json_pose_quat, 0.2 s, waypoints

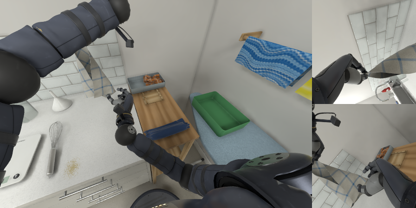R 560 19 1114, 85 53 2, 53 -85 1, 25, tips 15 19 124, 15 74 126, 6 44 74, -10 40 66, -22 39 60. L 679 92 1310, 7 90 -43, -100 8 0, 0, tips 13 -41 125, 17 -51 125, 6 -45 63, -10 -43 56, -22 -42 51. Base. Head -20 46. Camera 126 -28 1442, 66 -24 -72, -34 -94 0
{"right": {"position": [0.560, 0.019, 1.114], "rotation": [0.195, -0.671, -0.194, -0.689], "gripper": 0.025, "thumb": [0.015, 0.019, 0.124], "index": [0.015, 0.074, 0.126], "middle": [0.006, 0.044, 0.074], "ring": [-0.010, 0.040, 0.066], "little": [-0.022, 0.039, 0.060]}, "left": {"position": [0.679, 0.092, 1.310], "rotation": [0.390, -0.574, 0.623, 0.361], "gripper": 0.000, "thumb": [0.013, -0.041, 0.125], "index": [0.017, -0.051, 0.125], "middle": [0.006, -0.045, 0.063], "ring": [-0.010, -0.043, 0.056], "little": [-0.022, -0.042, 0.051]}, "base": [0.000, 0.000, 0.000], "head": [-0.350, 0.797]}

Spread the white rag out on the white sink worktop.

{"right": {"position": [0.565, 0.034, 1.139], "rotation": [0.183, -0.659, -0.169, -0.710], "ring": [-0.010, 0.040, 0.065], "little": [-0.021, 0.039, 0.060]}, "left": {"position": [0.679, 0.093, 1.310], "rotation": [0.387, -0.575, 0.625, 0.360], "thumb": [0.018, -0.066, 0.114], "index": [0.021, -0.026, 0.114], "little": [-0.021, -0.041, 0.051]}}
